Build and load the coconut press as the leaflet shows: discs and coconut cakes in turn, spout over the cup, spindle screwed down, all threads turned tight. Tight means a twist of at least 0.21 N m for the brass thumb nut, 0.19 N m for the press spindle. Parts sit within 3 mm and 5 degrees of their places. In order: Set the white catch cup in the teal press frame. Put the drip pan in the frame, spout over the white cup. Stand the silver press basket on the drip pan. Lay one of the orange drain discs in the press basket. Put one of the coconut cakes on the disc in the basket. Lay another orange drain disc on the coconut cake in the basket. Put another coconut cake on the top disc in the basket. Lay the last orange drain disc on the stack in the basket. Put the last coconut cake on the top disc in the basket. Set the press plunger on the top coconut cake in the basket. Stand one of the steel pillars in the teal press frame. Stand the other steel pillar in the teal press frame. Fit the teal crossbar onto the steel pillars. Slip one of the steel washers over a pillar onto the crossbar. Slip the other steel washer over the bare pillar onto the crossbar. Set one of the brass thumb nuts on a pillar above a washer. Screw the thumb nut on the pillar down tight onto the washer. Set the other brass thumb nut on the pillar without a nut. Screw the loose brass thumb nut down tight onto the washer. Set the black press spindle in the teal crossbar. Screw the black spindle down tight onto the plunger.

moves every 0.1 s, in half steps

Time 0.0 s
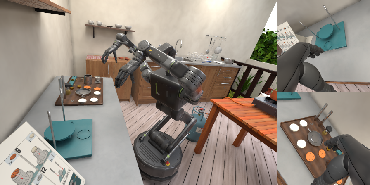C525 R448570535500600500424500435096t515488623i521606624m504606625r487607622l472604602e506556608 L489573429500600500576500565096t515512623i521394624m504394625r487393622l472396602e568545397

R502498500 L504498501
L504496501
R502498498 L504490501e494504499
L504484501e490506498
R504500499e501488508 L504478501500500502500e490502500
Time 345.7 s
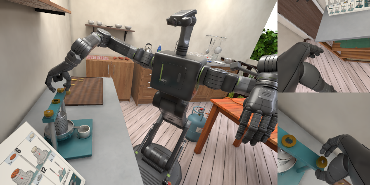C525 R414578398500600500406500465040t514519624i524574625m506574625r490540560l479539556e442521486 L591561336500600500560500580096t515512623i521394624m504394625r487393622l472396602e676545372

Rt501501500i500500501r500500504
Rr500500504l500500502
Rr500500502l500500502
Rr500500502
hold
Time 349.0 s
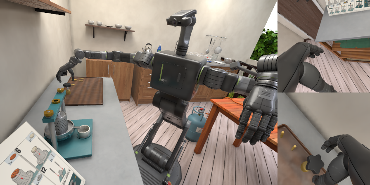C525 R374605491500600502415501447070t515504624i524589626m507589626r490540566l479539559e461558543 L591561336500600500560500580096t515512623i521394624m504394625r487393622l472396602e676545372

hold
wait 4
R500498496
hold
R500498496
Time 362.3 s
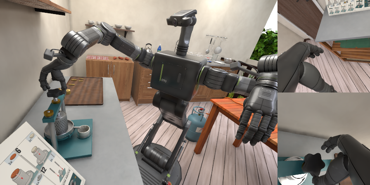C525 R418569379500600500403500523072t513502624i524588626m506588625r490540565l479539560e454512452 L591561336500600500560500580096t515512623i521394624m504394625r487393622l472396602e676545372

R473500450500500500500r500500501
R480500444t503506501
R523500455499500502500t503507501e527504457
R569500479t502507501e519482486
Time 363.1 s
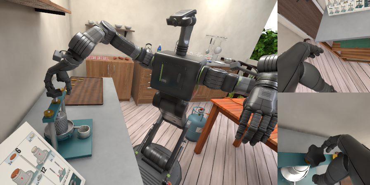C525 R422569381500600499402500521068t516506625i525590625m506588625r490540566l479539560e454511454 L591561336500600500560500580096t515512623i521394624m504394625r487393622l472396602e676545372

R431498473m500499500
R462502421502498501500i499499500
R524502421i500501500e539512427
R568500461t506509501e527486472
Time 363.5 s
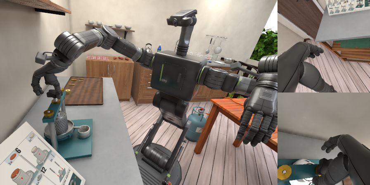C525 R418570370500600500402500520069t514503624i523587626m506588625r490540566l479539560e458516443 L591561335500600500560500580096t515512623i521394624m504394625r487393622l472396602e676545373

R567498532500498500500t502503500e493468538
R534496586t500501500e468468582
R477498586m498492500e466486577
R437496543498498499500t499499500i497489501m499494500e473516532
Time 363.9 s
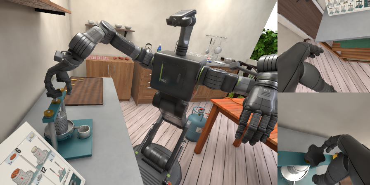C525 R422569381500600500402500519068t515506625i524590625m506588625r490540566l479539560e454511454 L591561336500600500560500580096t515512623i521394624m504394625r487393622l472396602e676545372

R433498470m500499500e497540466
R464504420i500499500
R526502422
R567502463502500501500t507509501i501501500
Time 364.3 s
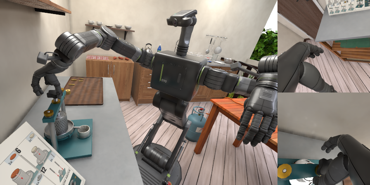C525 R421570369500600500402500518069t514504624i523587625m506588625r490540566l479539560e457517444 L591562335500600500560500580096t515512623i521394624m504394625r487393622l472396602e676545372

R567498532500498500500t502503500
R531496587497498501500i500501500e465470583
R473498586m498492500e466486575
R437496543501498498500i496490501m499493500e482506532
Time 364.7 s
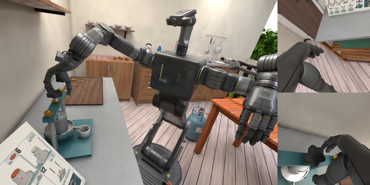C525 R422570381499600499401500516068t516506624i524590625m507588625r490540566l479539560e452513456 L591561336500600500560500580096t515512623i521394624m504394625r487393622l472396602e676545372

R435498469m500499500e508526460
R468502417i500499500e534530414
R529502421499498502500e536510430
R569502466t507508501e520488478
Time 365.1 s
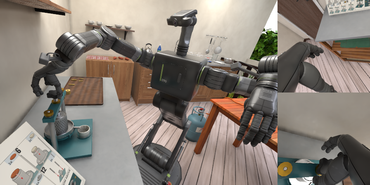C525 R421570369500600501401500514068t515505624i523588625m507588625r490540566l479539560e456517445 L591562335500600500560500580096t515512623i521394624m504394625r487393622l472396602e676545373

R565498536t502502500e489472541
R526496589498498499500t500501500e466474581
R471498585t499499500
R435496540i497490501m498493500
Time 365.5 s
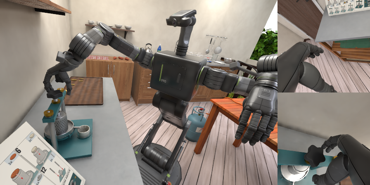C525 R422570381500600499401500513068t515506624i524589625m507589625r490540566l479539560e452513457 L591561336500600500560500580096t515512623i521394624m504394625r487393622l472396602e676545372

R436498467502500501500m499499500
R470504416502498501500i500499500
R531502422t505504501i500501500e536508430
R570502468499500502500t507508501e519486480
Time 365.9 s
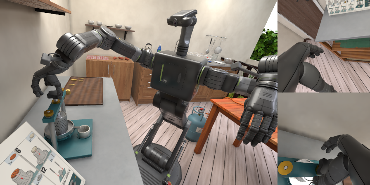C525 R421571368500600500401500512069t515504624i524588625m506588625r490540566l479539560e456517445 L591562335500600500560500580096t515512623i521394624m504394625r487393622l472396602e676545372

R564498540499498502500t502503500e489470543
R528498590t500501500e467474584
R470498583499500497500e468492571
R433496537499498497500t499499500i497489501m500494500
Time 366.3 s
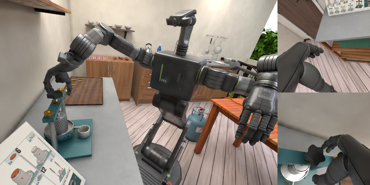C525 R421571381499600499401500511068t515506624i524590625m506589625r490540566l479539560e451513457 L591561336500600500560500580096t515512623i521394624m504394625r487393622l472396602e676545372

R437498465i499495500m500499500
R466502416i500499500
R487502427i500501500
R489502469t508509501
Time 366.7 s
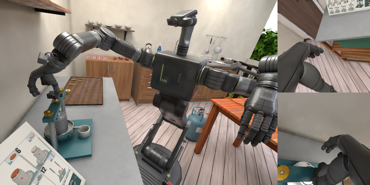C525 R415571369500600500400500510070t514502624i523588625m506588625r490540566l479539560e455518446 L592562335500600500560500580096t515512623i521394624m504394625r487393622l472396602e676545372

Rt504506501
Rt502505500
hold
hold
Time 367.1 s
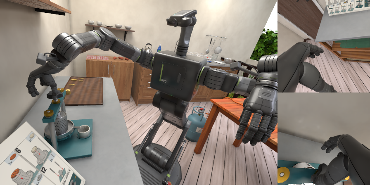C525 R415571369500600500401500510067t519505624i523588625m506588625r490540566l479539560e455519445 L591561336500600500560500580096t515512623i521394624m504394625r487393622l472396602e676545372

R545498497502498501500t497504500
R582498502t496503500e508474508
R570498545500496500500t497500500e489464547
R525496586t499498500
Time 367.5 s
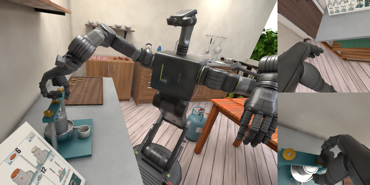C525 R426571374498600500400498508072t515508624i526595625m507596626r490540566l479539560e455514449 L591562335500600500560500580096t515512623i521394624m504394625r487393622l472396602e676545372

R469500580t500497500
R431498534i497489501m500494500
R437500465501498498500m500499500
R475502416i500499500
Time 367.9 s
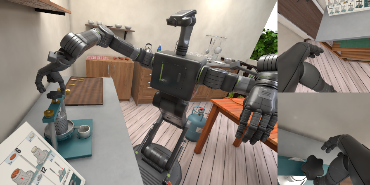C525 R416571376501600500400501507073t508499623i523587625m506588625r490540566l479539560e451516455 L591561336500600500560500580096t515512623i521394624m504394625r487393622l472396602e676545372

R536500424e535504432
R571500471499500502500t507508501i501501500e519482480
R563498542t502503500i500501500e489472543
R521498589498498499500t500501500i500501500e467478584
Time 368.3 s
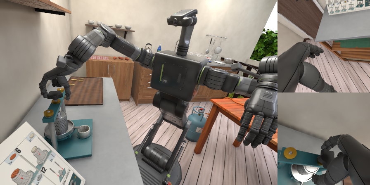C525 R426571373499600500400499506075t516506624i526595625m508596626r490540566l479539560e454514450 L591562335500600501560499580096t515512623i521394624m504394625r487393622l472396602e676545372

R466498581e468496571
R431496534501498498500i497490501m499494499e484512522
R438500461m500499500e510524454
R477504415i500499500e532526414
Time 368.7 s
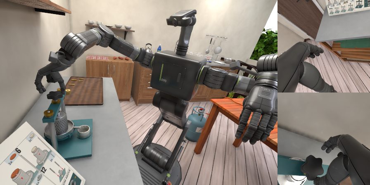C525 R416571379500600500400500505070t510502624i523588625m506587625r490540566l479539560e451516456 L591561337500600500560500580096t515512623i521394624m504394625r487393622l472396602e676545373

R539502423499498502500e532506433
R571502471t508508501e517486479
R560498543497498501500t502503500e486476544
R519496590498498499500t500501500e469476585
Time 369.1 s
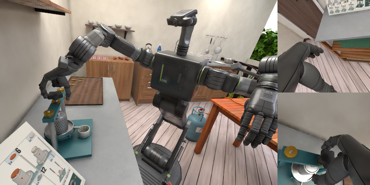C525 R426572374499600500400499503074t516506624i526595625m508596626r490540566l479539560e454514451 L591562335500600501560499580096t515512623i521394624m504394625r487393622l472396602e676545372

R464498580t499499500
R431496530501500498500i497490501m499494499
R439498459m500499500
R480502414502498501500i500499500
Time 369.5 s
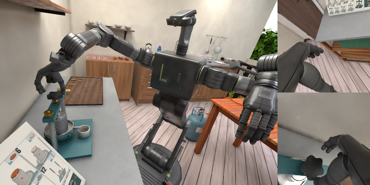C525 R416572376501600500400501502073t508499623i524587625m506588625r490540566l479539560e451516456 L591561336500600500560500580096t515512623i521394624m504394625r487393622l472396602e676545373

R540502426i500501500
R574502474499498502500t508508501e516484483
R561500545t502503500e489470547
R516496591498498499500e471474585
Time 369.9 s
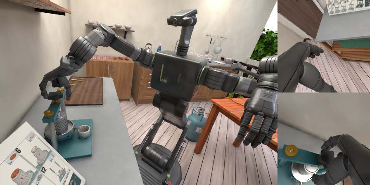C525 R426572374499600500400499500075t516506624i526595625m508596626r490540566l479539560e453514452 L591562335500600501560499580096t515512623i521394624m504394625r487393622l472396602e676545372

R460498579t499500500
R429496529i497489501m499494499
R440498457500500500500m500499500
R482502412502498501500i500499500
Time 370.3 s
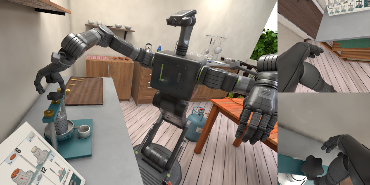C525 R416572376501600500400501499073t508500623i523587625m506588625r490540566l479539560e450516457 L591561336500600500560500580096t515512623i521394624m504394625r487393622l472396602e676545373

R540502426t505503501
R573502476499498502500t508508501i500501500e514484486
R559500546t502503500e489470547
R513496592t500501500
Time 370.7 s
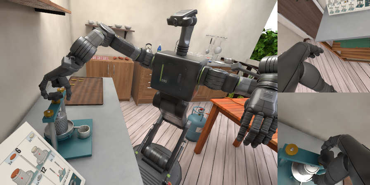C525 R426572371499600500400499497071t516506624i524589625m508595626r490540566l479539560e453514453 L591562334500600501560500580096t515512623i521394624m504394625r487393622l472396602e676545372

R459500578501500498500t499499500
R428498526i498491501m499493499
R441500456501498498500m499499500
R485502411i500499500
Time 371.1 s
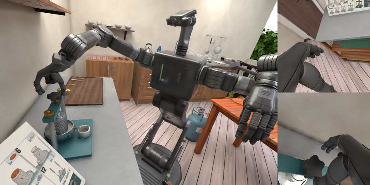C525 R416572376501600500400501496073t509499623i524587625m506587625r490540566l479539560e450517457 L591561336500600500560500580096t515512623i521394624m504394625r487393622l472396602e676545373

R543500429t504505501m500501500e531500437
R574500479499500502500t509509501i500501500e516480487
R556500547499498502500e489472547
R516498587t501501500
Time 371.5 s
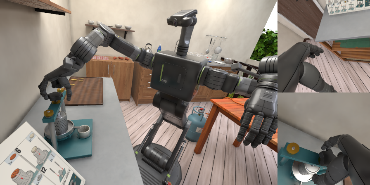C525 R427573373499600499400499493073t516507624i525590625m512599625r490540566l479539560e453514453 L591562334500600501560499580096t515512623i521394624m504394625r487393622l472396602e676545372

R480500559501500498500t499499500m497491500
R466500503i497494500m495485500
R476498475i497491501m499497500
Ri499497500
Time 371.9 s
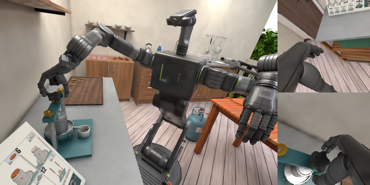C525 R422573376500600500400500494066t515506624i523587625m506587625r490540566l479539560e451515456 L591561336500600500560500580096t515512623i521394624m504394625r487393622l472396602e676545373

Ri501500500m500502500
Ri500501500
R496498505i500501500
Ri500501500
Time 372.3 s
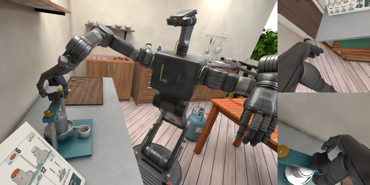C525 R421573375500600500400500494067t515506624i523588625m506588625r490540566l479539560e451516456 L591561335500600500560500580096t515512623i521394624m504394625r487393622l472396602e676545372

Rt500505500i500495500m500495500
hold
Rt500505500i500495500m500495500
Rt500505500i500495500m500495500
